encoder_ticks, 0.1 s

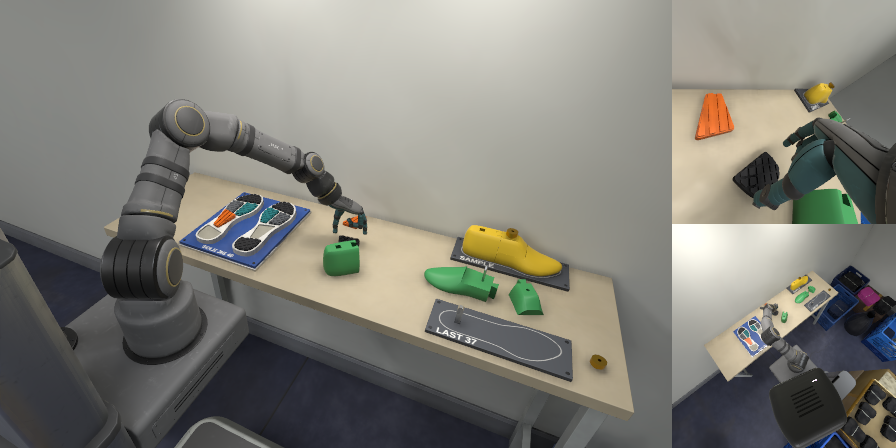R joints -24 48 -45 94 -3 30 67, 543 -169 46, 1 0 -100, 35 -94 1, 46, tips 12 0 105, 13 79 106, 5 37 62. Torso joints 508. Base. Camera -259 -496 662, 75 34 -57, 42 -91 1
1770,2589,1531,3122,2015,2390,2814,46,12,0,105,13,79,106,5,37,62,508,0,0,2048

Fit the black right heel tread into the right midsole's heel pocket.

1770,2593,1535,3129,2017,2381,2815,49,12,-2,105,13,81,106,5,37,62,508,0,0,2048
